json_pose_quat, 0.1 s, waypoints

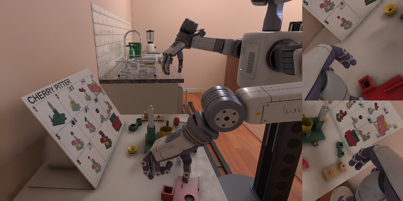R 478 -1 233, 0 0 -100, 82 58 0, 62, tips 15 8 125, 24 85 126, 6 86 125, -10 40 66, -21 39 59. L 538 520 69, 0 0 -100, -97 26 0, 67, tips 15 -5 124, 24 -86 125, 6 -89 125, -10 -40 66, -21 -39 59. Camera 571 909 402, 2 -94 -33, -100 -1 -1
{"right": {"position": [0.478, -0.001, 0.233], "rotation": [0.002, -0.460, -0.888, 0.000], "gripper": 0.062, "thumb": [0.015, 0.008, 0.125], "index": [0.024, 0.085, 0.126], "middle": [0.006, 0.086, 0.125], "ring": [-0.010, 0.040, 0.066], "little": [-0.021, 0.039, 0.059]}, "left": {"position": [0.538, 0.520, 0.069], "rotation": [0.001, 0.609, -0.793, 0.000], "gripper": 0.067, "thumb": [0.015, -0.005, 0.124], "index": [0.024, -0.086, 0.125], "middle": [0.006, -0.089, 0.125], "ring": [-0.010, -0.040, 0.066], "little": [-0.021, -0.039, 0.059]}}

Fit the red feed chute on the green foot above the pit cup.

{"right": {"position": [0.478, -0.002, 0.233], "rotation": [0.000, -0.458, -0.889, -0.003], "gripper": 0.063, "index": [0.024, 0.086, 0.125], "ring": [-0.010, 0.040, 0.065], "little": [-0.022, 0.039, 0.060]}, "left": {"position": [0.537, 0.520, 0.046], "gripper": 0.047, "thumb": [0.015, -0.017, 0.124], "index": [0.024, -0.077, 0.125], "middle": [0.006, -0.077, 0.125]}}
